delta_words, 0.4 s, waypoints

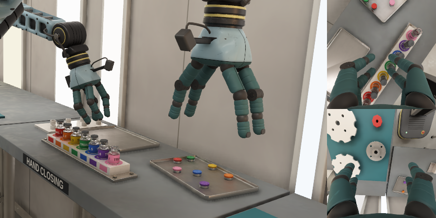R 85 118 597, 0 100 0, -70 0 71, 112, tips 19 -66 131, 19 66 131, -19 66 131, -19 -66 131. L -160 222 1046, 38 92 -10, -26 0 -96, 27, tips 19 22 131, 19 -21 131, -19 -21 131, -19 21 131. Base. Camera 332, 1 18 98, 100 -7 0

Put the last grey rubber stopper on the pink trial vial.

R right 0 tipaway 0 L left 75 down 13 away 150 tipaway 0 open 1t500500500i500499500m500500500r500500500 B500500500
